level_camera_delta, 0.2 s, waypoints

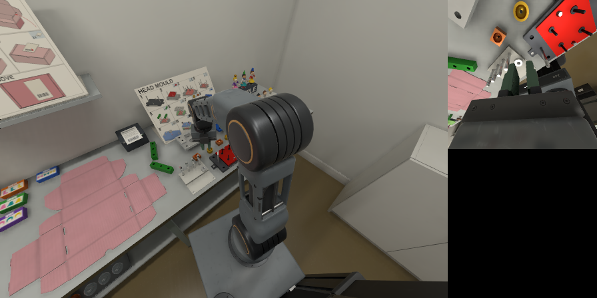R -78 482 440, 1 100 1, 99 -1 10, 17. Base. Head -27 49. Camera 611, 0 76 65, 100 0 0

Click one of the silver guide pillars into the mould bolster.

R462517489499520501500
